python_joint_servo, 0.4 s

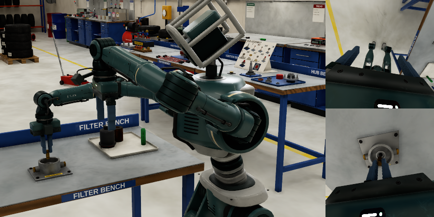R joints 86 59 -89 69 -91 87 -91, 521 -457 97, -1 -1 -100, -98 -18 1, 13. L joints 118 25 -86 93 -63 104 -108, 411 72 345, 0 0 -100, 0 -100 0, 110. Torso joints 410. Base. Camera 729 1310 701, -36 -90 -25, -93 37 -1
right.servo_j([1.501, 1.038, -1.559, 1.203, -1.590, 1.526, -1.582])
right.gripper.move(0.013)
left.servo_j([2.066, 0.436, -1.507, 1.620, -1.098, 1.807, -1.884])
left.gripper.move(0.110)
torso.move(0.410)
base.move(0.000, 0.000, 0.000)

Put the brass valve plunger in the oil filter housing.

right.servo_j([1.436, 1.039, -1.568, 1.208, -1.598, 1.453, -1.578])
right.gripper.move(0.000)
